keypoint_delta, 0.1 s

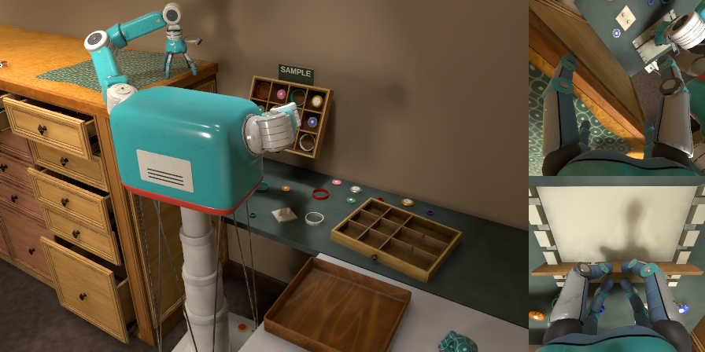R -190 974 1635, 0 100 0, -20 0 98, 20, tips 0 -17 123, 17 0 123, 0 17 123, -17 0 123. L -340 560 1795, 0 100 0, 90 0 -43, 126, tips 0 73 123, 73 0 123, 0 -73 123, -73 0 123. Base. Camera 1021, -1 50 87, 100 2 0

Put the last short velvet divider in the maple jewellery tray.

R499511500500500505501500496t500500500i500500500m500500500r500500500 L500500500 B500500500
